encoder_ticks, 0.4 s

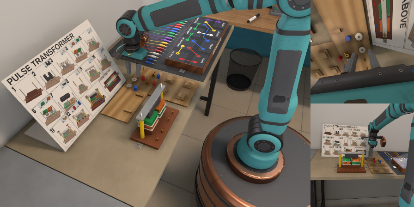R joints 24 3 112 0 65 96, 604 -236 50, 0 0 -100, 87 -49 0, 34. Camera 575 638 726, -5 -71 -70, -100 8 0
2316,2078,3323,2050,2788,3137,34

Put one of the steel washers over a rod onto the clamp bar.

2315,2082,3332,2047,2773,3139,34
